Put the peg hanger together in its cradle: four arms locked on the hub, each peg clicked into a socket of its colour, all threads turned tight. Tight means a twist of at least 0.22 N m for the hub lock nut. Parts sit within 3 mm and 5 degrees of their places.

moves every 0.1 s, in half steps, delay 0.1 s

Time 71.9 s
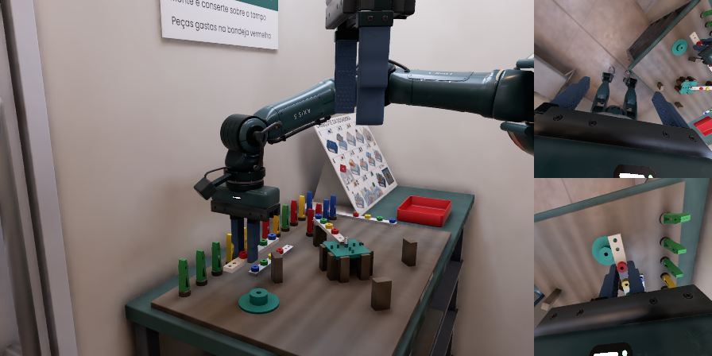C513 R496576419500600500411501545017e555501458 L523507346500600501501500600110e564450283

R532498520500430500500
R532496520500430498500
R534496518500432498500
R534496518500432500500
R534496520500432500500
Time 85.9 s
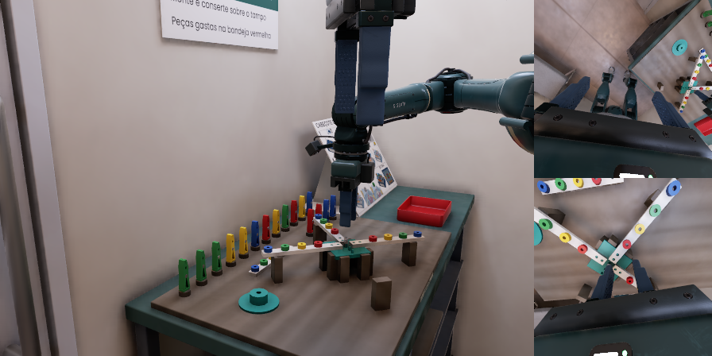C513 R543570448501600499548500588034e606507487 L523507346500600500501500600110e564449283

R450508514500570500500e459484489
R450508514500570500500
R450508514502570500500
R450508512500570500500
R450508514500570502500
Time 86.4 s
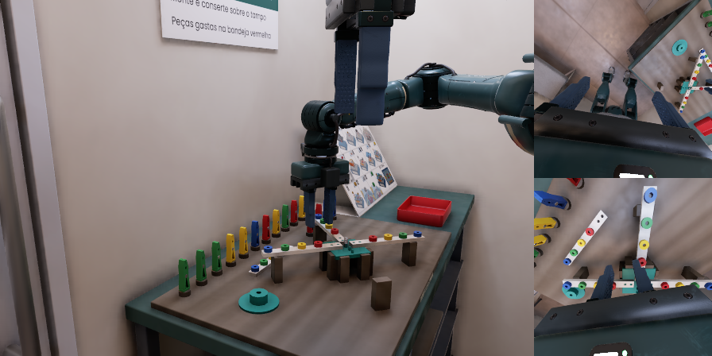C513 R530573452501600500592499539034e594504485 L523507346500600500501500600110e564450283

R450508514500570500500
R450508514500570500500
R450512512500568500500e458492481
R454528513500564500500
R458540511502556500500
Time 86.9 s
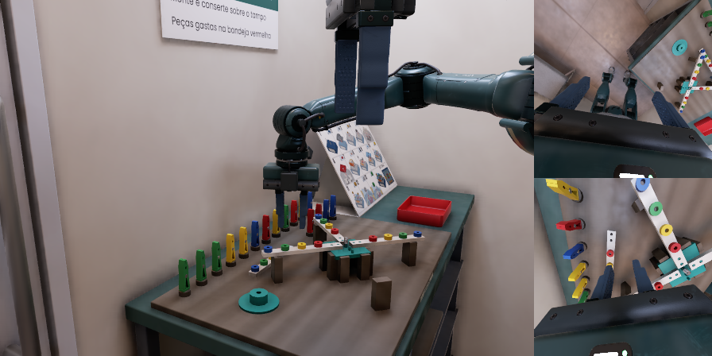C513 R516575456502600499597498474034e583503481 L523507346499600500501500600110e564450283

R475540507502536502500
R492530503500514502500
R500516502
hold
hold
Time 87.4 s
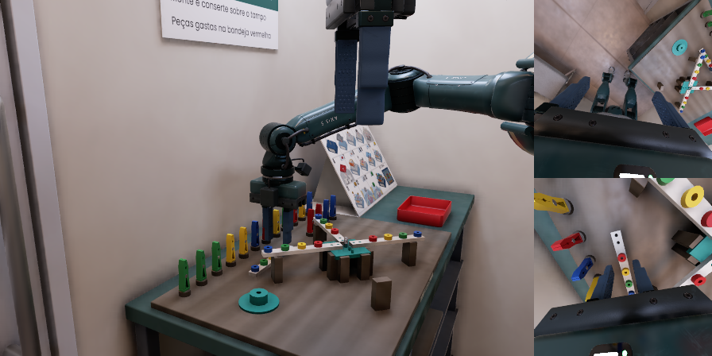C513 R510584458501600499585499448034e577505477 L523507346500600500501500600110e564450283

R502512500
R502524500
R500532500
R500534500
R500530500
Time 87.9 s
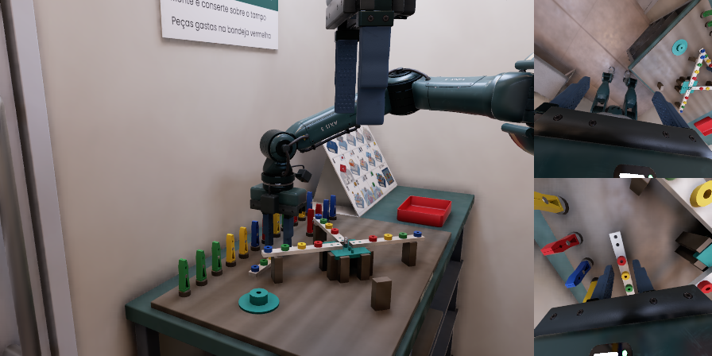C513 R510588458501600499585499448034e576507477 L523507346500600500501500600110e564450283

R500520500
hold
hold
R500500500500500500466
hold
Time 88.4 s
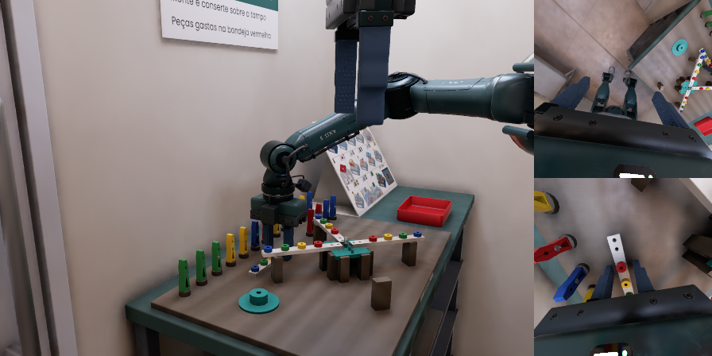C513 R510593458501600499586499448034e575508477 L523507346500600500501500600110e564450283

hold
hold
hold
hold
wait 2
R500484500
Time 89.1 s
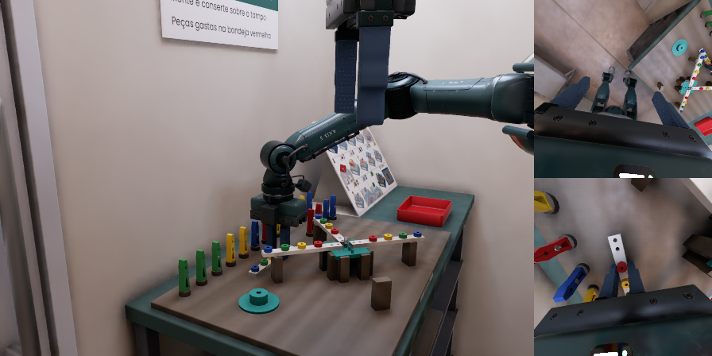C513 R510593458501600499585499448017e575508477 L523507346500600500501500600110e564450283

R500462500
R498432500
R502408498500498500500
R511398491500492500500
R525408479500486500500e527468511
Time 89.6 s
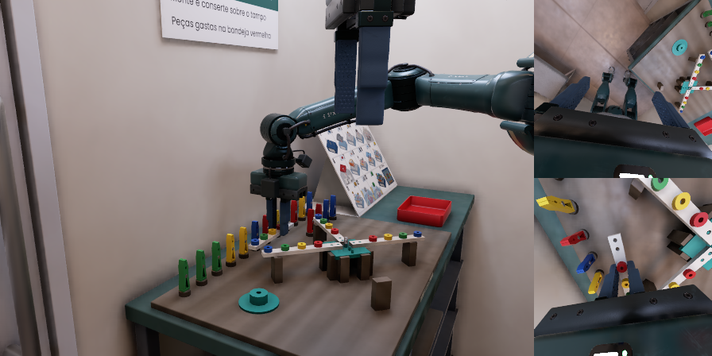C513 R511576458501600499586499450017e578504478 L523507346500600500501500600110e564450283

R549444455500472498500
R572484434500456498500
R581506427500450500500
R581514425500450500500
R581516423498450498500
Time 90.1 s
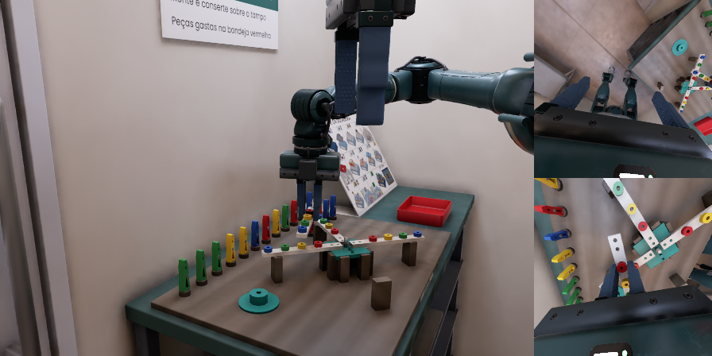C513 R527567442500600500598500482017e587501482 L523507346500600500501500600110e564450283

R581518425498450498500
R572524434498456498500
R559530446500464498500
R534530468500480500500
R511526489498494500500
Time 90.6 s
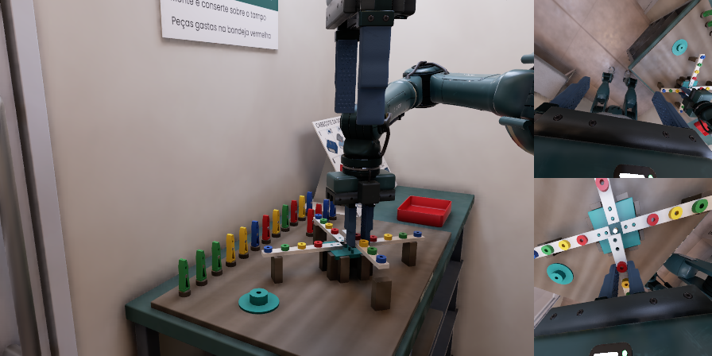C513 R546573425501600500597499522017e589503483 L523507346500600500501500600110e564450283

R502516500e500500500
Re500496500
hold
hold
R500502500
R498504500
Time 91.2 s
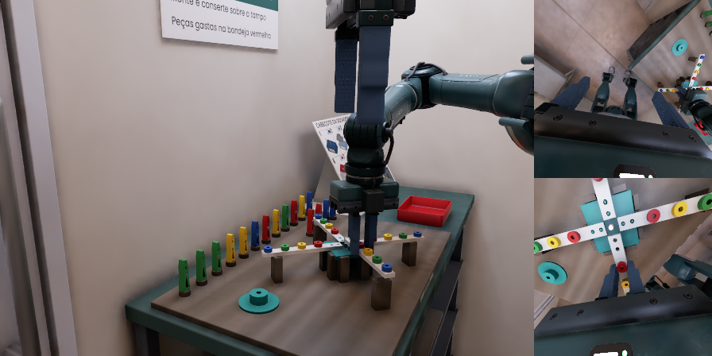C513 R547576424501600499597499523017e589504483 L523507346500600500501500600110e564450283

R498508500
R500510500
R500510498
R500508498
R500506500
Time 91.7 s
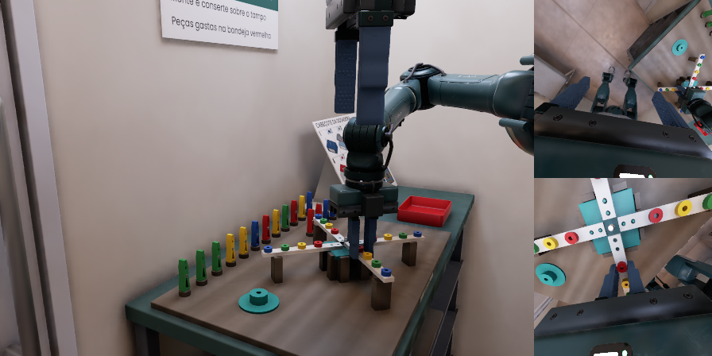C513 R546578424501600499597499523017e588504483 L523507346500600500501500600110e564450283

R500506502
R500508500
hold
hold
R500500500
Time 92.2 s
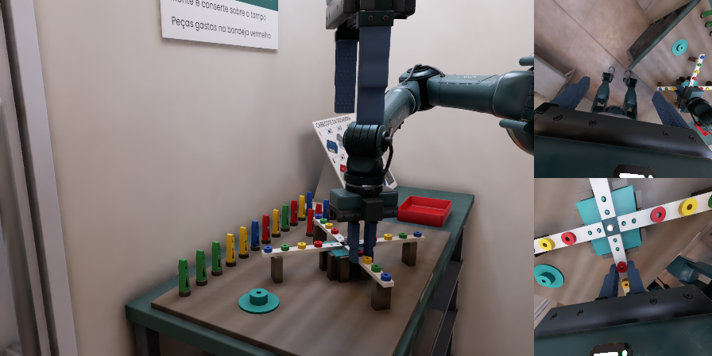C513 R546580424501600499597499523017e588505483 L523507346500600500501500600110e564450283

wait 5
R500500500500500500514
hold
hold
hold
R500492502
R500476502
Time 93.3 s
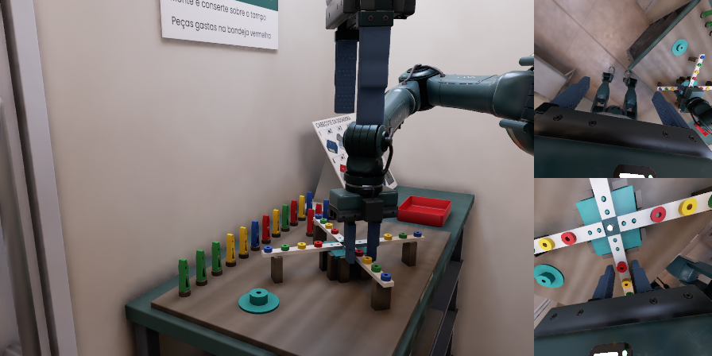C513 R546580424501600499597499523031e588505483 L523507346500600500501500600110e564450283

R494456497500492500513
R483436494500476500500
R467440490500460500500
R455472487500444500500
R448500484500434500500
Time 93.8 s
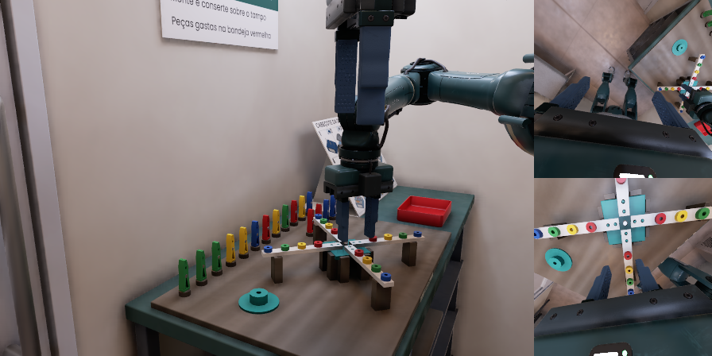C513 R543567423501600500592499539044e587501482 L523507346500600500501500600110e564450283

R446514484500432500500e449490472
R446518484500432500500
R446520484500432502500
R446520484500430502500
R446518484500430502500
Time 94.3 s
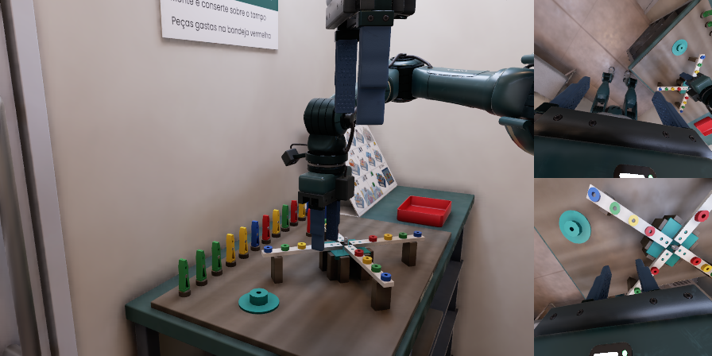C513 R528570419502600500551499586044e573500475 L523507346499600500501500600110e564450283

R446518482500432500500
R446520484500432500500
R446520484500430502500e463504468
R446518484500430502500e464506466
R448516484500432502500e464510464
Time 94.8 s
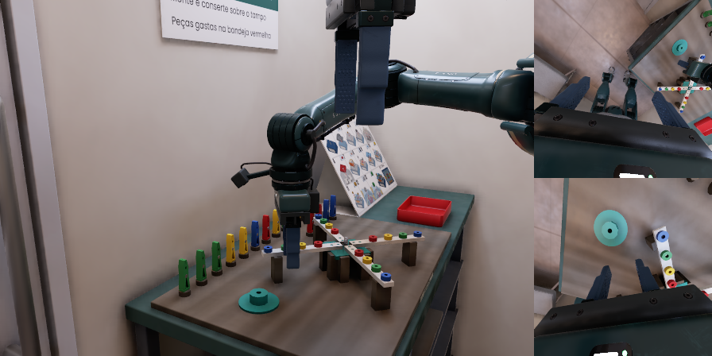C513 R513576415501600500487500599044e562502466 L523507346500600500501500600110e564450283

R449518484500436500500e470512466
R457518487500446500500e473512469
R473520493500464500500
R488518497500482502500
R496508500500494502500
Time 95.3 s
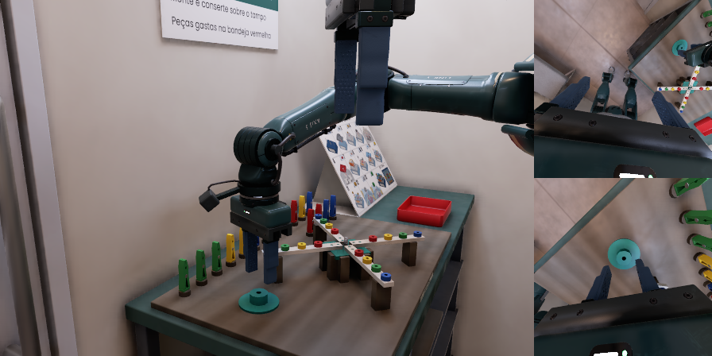C513 R501581411502600500439501580044e554505457 L523507346500600500501500600110e564450283

hold
R500500500
hold
R500500500500496500500
R500502500500490500500
R500510502500482500500
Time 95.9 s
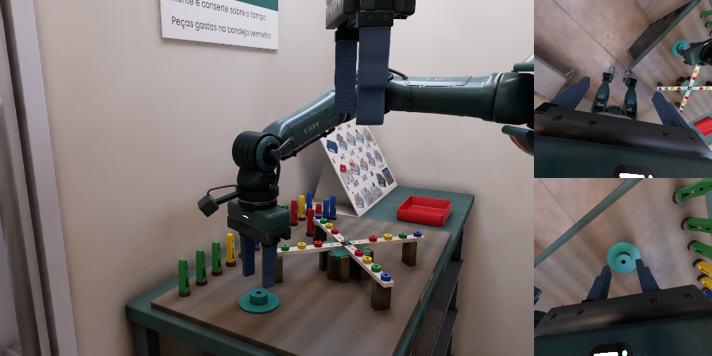C513 R500582411501600500436501577044e554506457 L523507346500600500501500600110e564450283

R500520502500472500500
R500528502500472500500
R500532500500484500500
R502530500
R500522500
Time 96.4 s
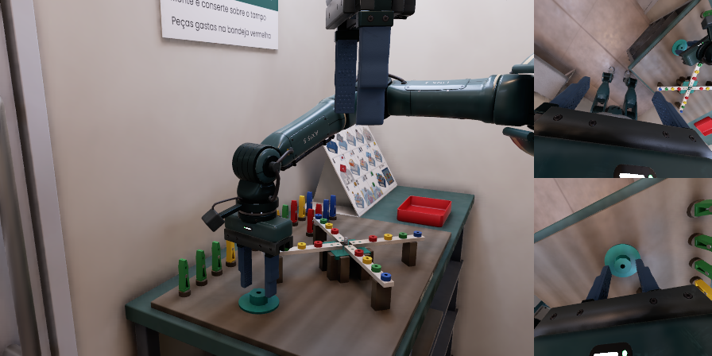C513 R500588411501600500423501563044e553509456 L523507346500600500501500600110e564450283

R500512500
hold
hold
R500500500500500500460
R500500500500500500460
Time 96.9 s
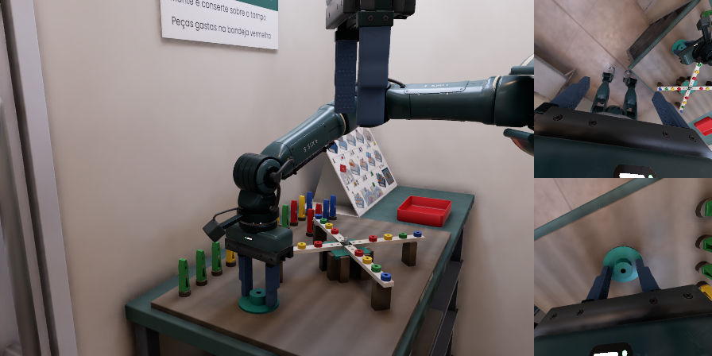C513 R500591411501600500422501563044e553510456 L523507346500600500501500600110e564450283

R500500500500500500460
R500500500500500500467
hold
hold
R500484500
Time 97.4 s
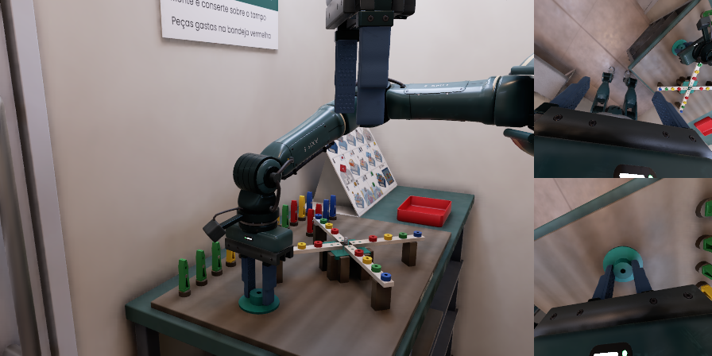C513 R500591411501600500422501563030e553510456 L523507346500600500501500600110e564450283

R500462500
R500430502
R506410505500494500500
R524416515500472500500
R543436529500450498500e540464541
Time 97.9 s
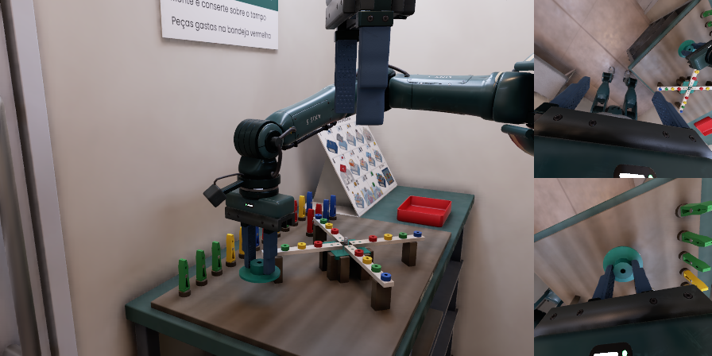C513 R501575412500600500420500559030e555504458 L523507346500600500501500600110e564450283

R552464538500440498500
R556488539500436498500
R556500539500434500500
R554500538500434500500
R554500538500434498500
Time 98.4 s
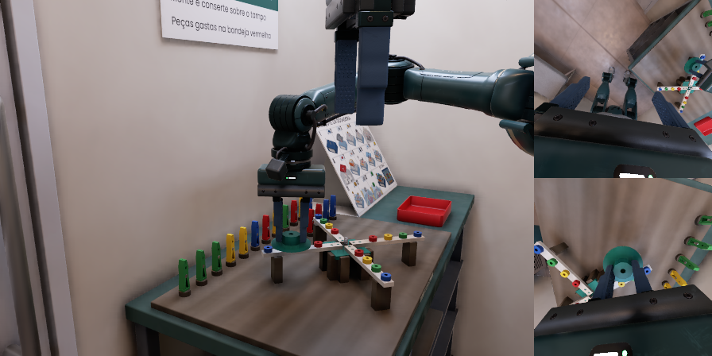C513 R516568422500600500400500505030e568500471 L523507346500600501501499600110e564450283

R556500537500434498500
R556500537502434500500
R556500539502434500500
R556500539500434498500
R554498538500434498500
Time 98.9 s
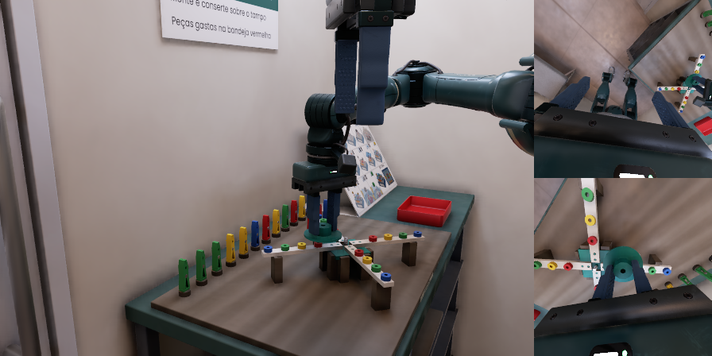C513 R531568432500600500417500445030e584503481 L523507346500600501501499600110e564450283

R554500536500436500500
R548502534500442500500
R530512522502464500500
R511520507502486500500
R502516500500496498500
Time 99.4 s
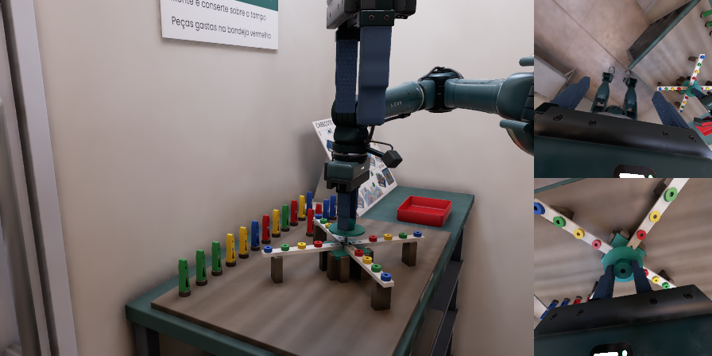C513 R543570440500600500451500413030e600506486 L523507346500600500501500600110e564450283

hold
R500500500
hold
hold
R498504500
R498508500
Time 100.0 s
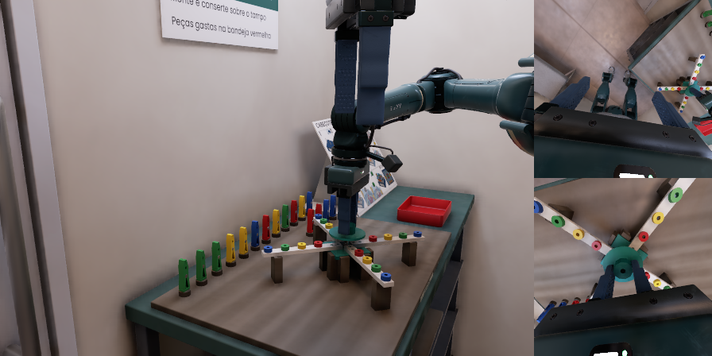C513 R543571440501600500452500413030e600507486 L523507346500600500501500600110e564450283

R500510500
R500510500
R500508500
R500508500
R500508500
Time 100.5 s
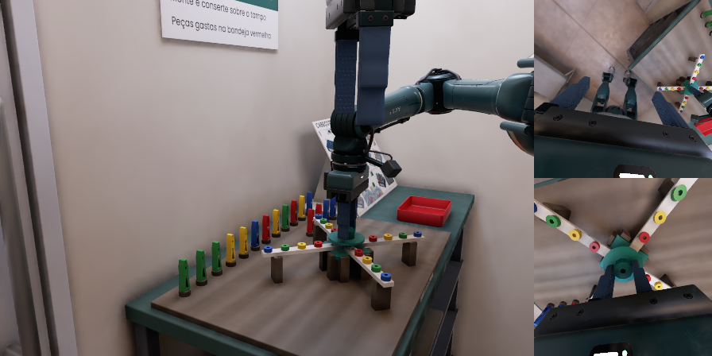C513 R543574440501600500451501413030e599507486 L523507346500600500501500600110e564450283

R500508500
hold
hold
R500502500500508500504
R500502500500520500500e502494498
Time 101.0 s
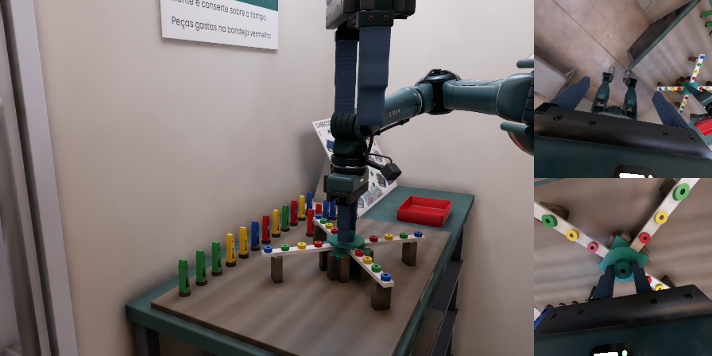C513 R543575440501600500451500413030e599507486 L523507346500600500501500600110e564450283

R500502500500554500500
R500502500500590500500
R500502500500606502500
R500502500500610502500
R500502500500610500500
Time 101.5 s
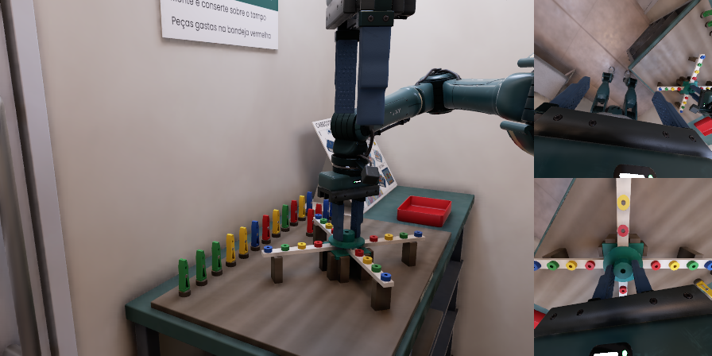C513 R543575440500600500406500465031e599507486 L523507346500600500501500600110e564450283

R500502500500610500500e498496498
R500502500500610502500
R500502500500610502500
R500502500500610502500
R500502500500608502500
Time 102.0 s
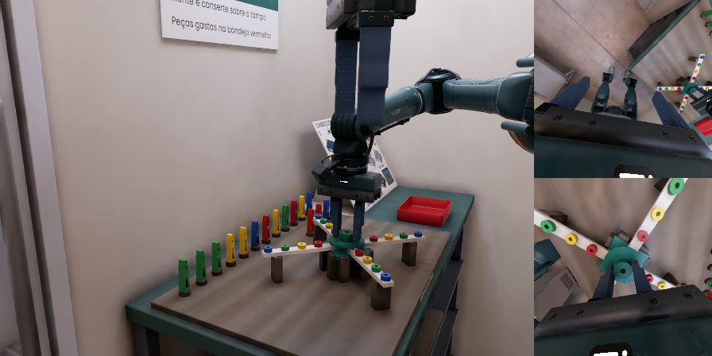C513 R543575440501600500422500563031e599507486 L523507346500600500501500600110e564449283

R500502500500608500500
R500502500500610500500e498494500 Le500502500
R500502500500610502500
R500502500500610502500
R500502500500610500500
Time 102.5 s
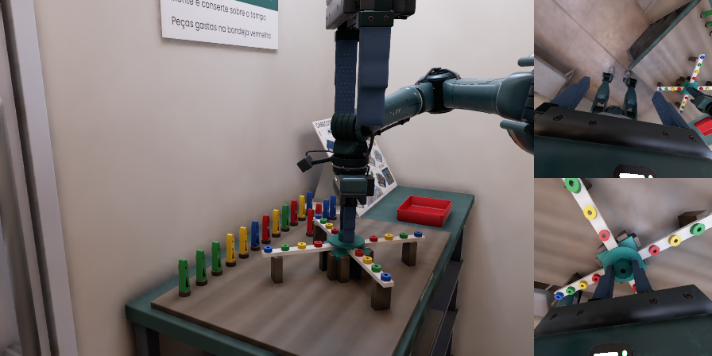C513 R543575440500600500514500599031e599507486 L523507346500600500501500600110e564450283

R500502500498610500500
R500502500498608502500
R500502500500610500500
R500502500500610500500e498496500 Le500502500
R500502500498610502500
